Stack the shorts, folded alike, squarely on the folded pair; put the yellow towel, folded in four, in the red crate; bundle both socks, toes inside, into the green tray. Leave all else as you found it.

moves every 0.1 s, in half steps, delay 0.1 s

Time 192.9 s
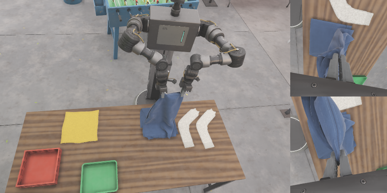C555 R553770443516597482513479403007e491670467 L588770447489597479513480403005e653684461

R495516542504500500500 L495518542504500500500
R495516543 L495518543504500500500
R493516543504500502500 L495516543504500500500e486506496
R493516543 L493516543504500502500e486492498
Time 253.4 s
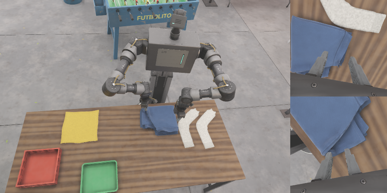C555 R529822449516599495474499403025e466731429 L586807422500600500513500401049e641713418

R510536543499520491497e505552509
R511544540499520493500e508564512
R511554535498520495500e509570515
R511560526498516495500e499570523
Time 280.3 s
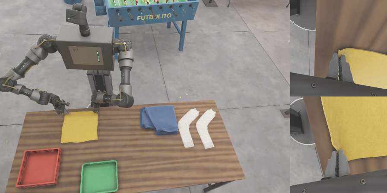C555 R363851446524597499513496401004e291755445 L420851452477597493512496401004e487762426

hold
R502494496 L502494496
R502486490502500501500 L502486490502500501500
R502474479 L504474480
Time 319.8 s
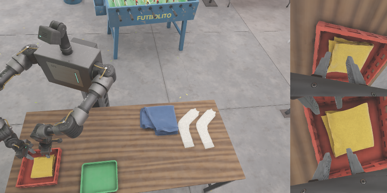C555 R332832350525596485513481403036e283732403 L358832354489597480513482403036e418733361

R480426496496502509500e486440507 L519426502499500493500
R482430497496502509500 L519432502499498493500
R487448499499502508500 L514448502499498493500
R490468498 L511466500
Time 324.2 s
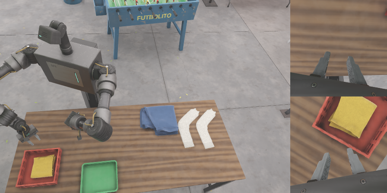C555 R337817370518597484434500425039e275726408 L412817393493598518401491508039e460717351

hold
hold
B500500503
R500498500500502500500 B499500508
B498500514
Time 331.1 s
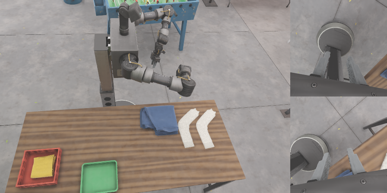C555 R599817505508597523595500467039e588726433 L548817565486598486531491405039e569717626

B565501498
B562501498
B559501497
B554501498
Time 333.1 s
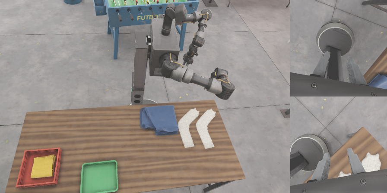C555 R665817498510597522590500456039e645726428 L622817563485598488520491402039e649718621

R499500497 B517499435
B518499429
B519499426
L498500499500502500500 B520499421
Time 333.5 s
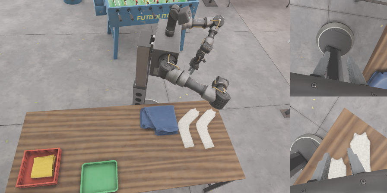C555 R664817477514597520582500442039e631726409 L632817549483598490504491400039e672717598

B521499418
L498500499 B522498416
B522498414
R499500497 B521498416
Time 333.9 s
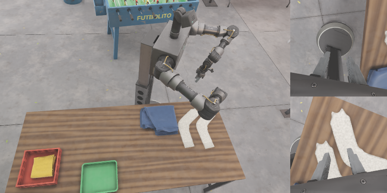C555 R656817445519597515564500423039e609726389 L644817523481598495477491403039e694717564

B521498420
R497498501 B521498421
B519498426
B518499430
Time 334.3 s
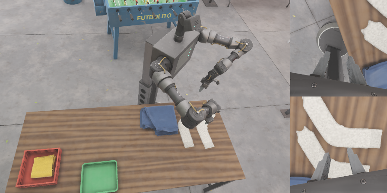C555 R641817418522597511543500410039e582726376 L649817496480598500454491412039e707718524

B517499437
B515499443
R501500503 B513499450
B511499459
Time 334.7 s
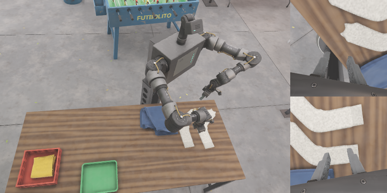C555 R625817400523597506524500403039e559726370 L647817475481598504437491423039e710718491

R501498503 B509499467
B507500475
L501500503 B505500484
R503500503 L503500503500498500500 B502500493
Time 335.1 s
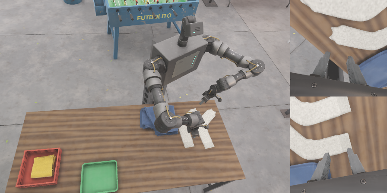C555 R615817391524597504514500401039e546726369 L645817464482598506429491430039e709717473

hold
R501498503
hold
hold
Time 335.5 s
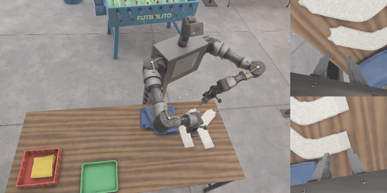C555 R614817391524597503513500401039e545726369 L645817463482598506429491430039e709718471

hold
R502508496 L500508500
R504518495502500501500 L501520503
R508536492503498503500 L504536506498500499500
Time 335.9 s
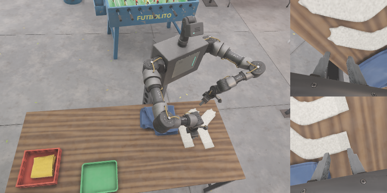C555 R614818390524597503513500401039e545726369 L645818463482598506429491430039e709718471

R510550487504498506500 L503550508
R512558483504500506500 L503558508499500497500
R512562483507500505500 L505562509499500497500
R512562483507498505500 L505562509497500497500
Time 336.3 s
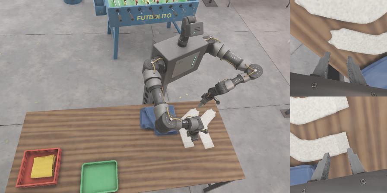C555 R616826388521598506514503401039e549733370 L645826464482598506429491430039e709727472

R511562485505498504500 L503564508
R510562487503498503500e531532515 L503562508e502568525
R507564488503500503500 L504562506498500499500
R505560493503500503500 L503560503497500501500
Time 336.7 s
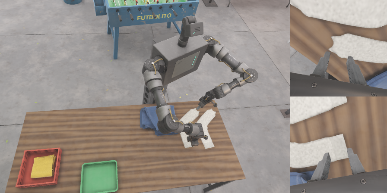C555 R618841385517598511515508401039e554741373 L646841466484599505429492430039e709740475

R501556498 L499556502497500501500
R498544499 L497542501497500501500
R498528499501500498500 L498526499
R499514502 L500512500
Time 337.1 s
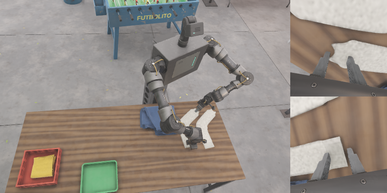C555 R619852384515598512515510402039e558748377 L647852466483599504429490430039e708750478

hold
hold
hold
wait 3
L498498499
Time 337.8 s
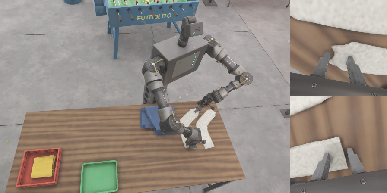C555 R619854384516598513515510402039e558750377 L647854466483599503429490430039e708751479

hold
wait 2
R500502500 L500502500
R500508500 L500508500
R500512500 L499512502
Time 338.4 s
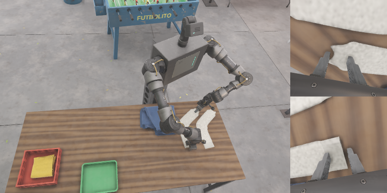C555 R619855384516598513515510402039e558750377 L646854466483599503429490430039e708751479

R499512502 L499512502
R500510500 L500510500
R499510502 L500506500
R499508502 L500506500
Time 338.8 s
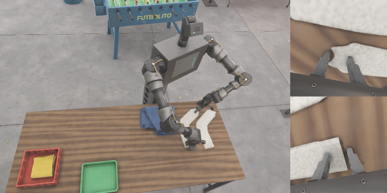C555 R619856384516598512515510402039e559751378 L646856466483599503429490430039e707753479

hold
R500506500
hold
L500504500
hold
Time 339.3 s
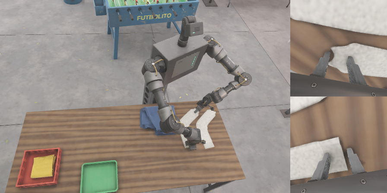C555 R619856384516598512515510402039e559751378 L646856466484599503429490430039e707753479

hold
R499506502500500500500 L500504500502500501500
R499506502496500500500 L500504500505500498500
R499504502496500500494 L498504499503500497494
R498504506 L497504497
R499504508502500501488 L495504496500500500488
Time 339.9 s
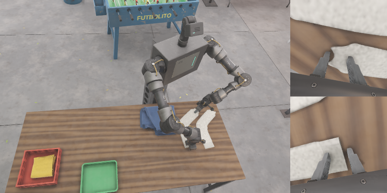C555 R619856384516598509515507401039e559751378 L646856466485599505429493430039e706753477

R498504510 L492502492499500502500
R498502510502500501492 L491502492498500504492
R496504509 L492502492
R496504509502500501494 L493502495500500500494
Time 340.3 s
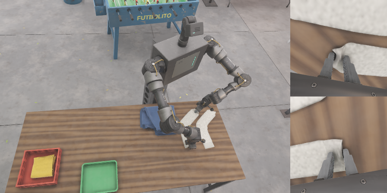C555 R619857385516598509515507401021e558751378 L645857465485599505429493430021e705753476

R498504510 L493504495
R499504508502500501493 L495504496500500500493
R499504508500500500493 L494502493500500500493
R500506504 L495504496
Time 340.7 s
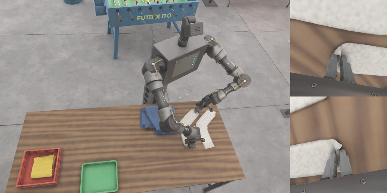C555 R618857387515598510514508401007e558751378 L644856464485599505429492430006e704753475

L499504497500500500495
R499506502 L500504500
hold
hold
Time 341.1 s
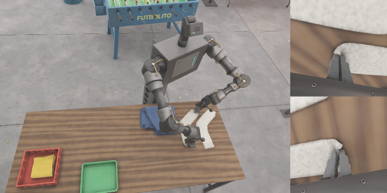C555 R618857387516598510514507401006e558752378 L643856463485599505429492430003e704753475

hold
R499498502 L502498501
R499490502503500499500 L501490503499500502500
R500474500504500500500 L501476503498500504500
R499460502506500501495 L500462504496500505500
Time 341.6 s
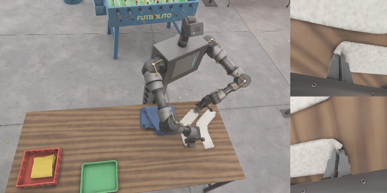C555 R618855388516598511515509401006e557751378 L644855463484599504429492430003e704753475

R500454504508500501500 L498454504494500504500
R502452505508500501500 L499454506493500506500
R506454507508500501500 L504454506495500507500
R511456509506500501500 L511456509496498505500
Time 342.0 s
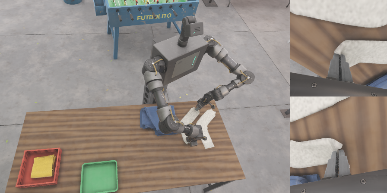C555 R619845389515598516514514402004e556746375 L644846464480598500429486431003e709748478

R515456511506498501500 L512456512496498505500
R515456511506498501500 L512456512496500505500
R518456510506500501500e514468497 L512456512496500505500e526466526
R518458510506500502500 L514458513498500506500e525464528
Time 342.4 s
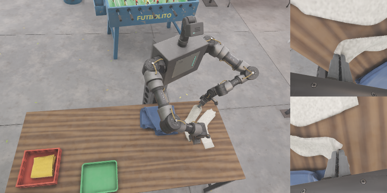C555 R621837390515597520515518403004e557741374 L646837466478597497430482431003e715741483

R528466512504498502500 L522468514498498504500e527468533
R538476514 L533478514
R542482514 L537482516
R538484514500498500500 L535484515500498500500
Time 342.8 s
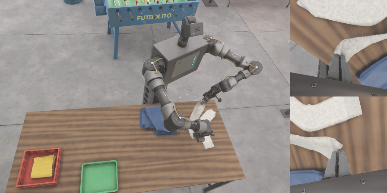C555 R628830393514596523516521403004e562736375 L652830469475597495431479430003e720735490

R528490510 L526488511
R517492505 L515492506
R508496501 L506496502
hold
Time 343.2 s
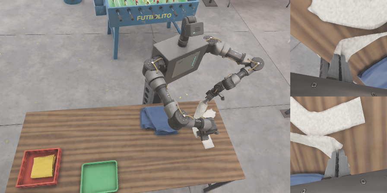C555 R633827395514596523516521404004e568735377 L657827472475597495432479430003e724731497

hold
hold
R506500501 L506502501
R514502497 L513502499
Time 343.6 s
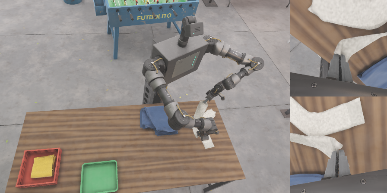C555 R634827395514596523516521404004e568735377 L657827472475597495432479430003e724731497

R526502496 L526502496
R537504494500498500500 L534504493500498500500
R545506491 L540506493
R545510491 L543510492
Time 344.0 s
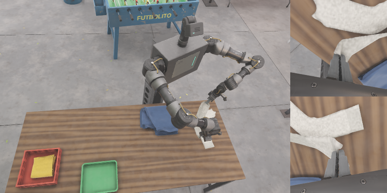C555 R640828394513596524517521404004e573735380 L662828471476597495432479429003e725731501

R539518490 L539518490
R537526490 L534526491
R535530489 L534530491
R535532489500500500500 L535530489
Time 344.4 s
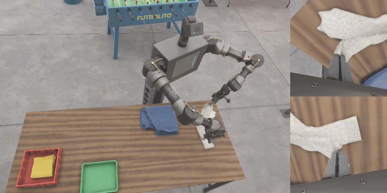C555 R648832392513596524517521404004e583738387 L671832469475597495432479429003e727731506

R533534490 L533532490
R527536492 L530536491e499512502
R524540490 L525538493e497512497
R522542490e546550580 L521540492e495520496
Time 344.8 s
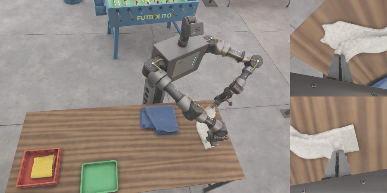C555 R655840390513596524517522404004e594744399 L677840467475597495432479429003e727734507

R524538490e528554568 L519540491e494524498
R518530493e510546543 L518538493e495522496
R508518497e500526520 L511524494
hold
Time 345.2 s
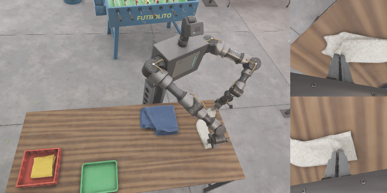C555 R659847388513596524518521404004e601754413 L682848465475597495432479429003e725739506

hold
R498500499
hold
hold
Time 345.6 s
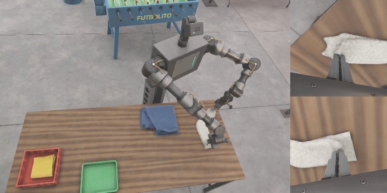C555 R659847388513596524517521404004e601755414 L681848465476597495432479429003e725739506

R501504498499500497500e497496492 L501504498
R501508498497502492500e493492482 L501506498
R503514497495502487500e488492473 L501512498
R503518497493502486500e477496466 L503514497
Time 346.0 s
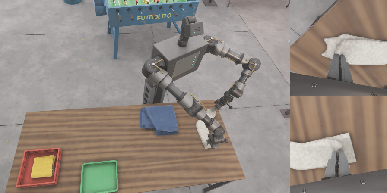C555 R659849388517596522517519403004e600754412 L682849465475597495432479429003e725740505

R503522497491502485500e466500457 L504518495
R506520496492502483500 L503518497
R506514496493500486500 L503514499
R503508497495500491500 L503508499498498499500
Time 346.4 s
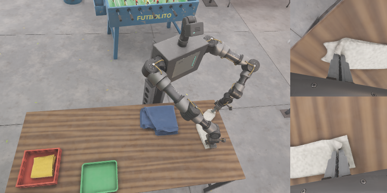C555 R660853387528595516518511402004e594754404 L683853464475597495432479429003e724742505

R503504499498502495500
hold
L500500500
hold
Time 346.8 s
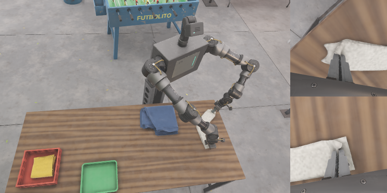C555 R661854387531594514518509402004e591755401 L683854464476597494433479429003e724743505

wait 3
R498498499
hold
hold
R500500500
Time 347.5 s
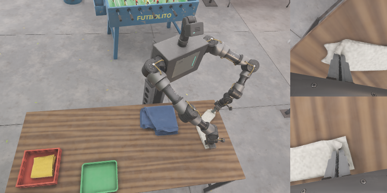C555 R661854387531594514517509402004e590755401 L683854464476597494433479429003e724743505

hold
R500500500498500499510 L502500501503500499511
R500498496498500499505 L503498503503500497500
R501498494498500499513 L506498507504500495523
R501498494 L507498509504502495500
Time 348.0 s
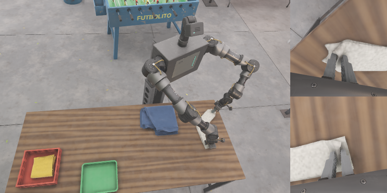C555 R661853386531594513517508402012e590755400 L683854464477597496433481428020e724742504

R500498496498500499518 L509498510504502495510
R501496494496500498500 L509498510503500497500
R501496494497500497508 L508500508503500497508e500504504
R501498494 L506500507504500495500e499506502
